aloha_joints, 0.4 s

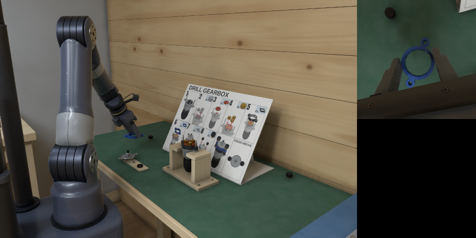R joints -49 22 103 -35 37 -111, 412 289 68, 50 5 -87, 9 -100 0, 51. Torso joints 378. Base. Camera -193 -830 492, 58 77 -28, 80 -60 -1
[-0.854, 0.390, 1.800, -0.607, 0.644, -1.942, 0.46, 0.378, 0.000, 0.000, 0.000]

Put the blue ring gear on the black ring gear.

[-0.716, 0.211, 1.855, -0.546, 0.791, -1.966, 0.37, 0.378, 0.000, 0.000, 0.000]
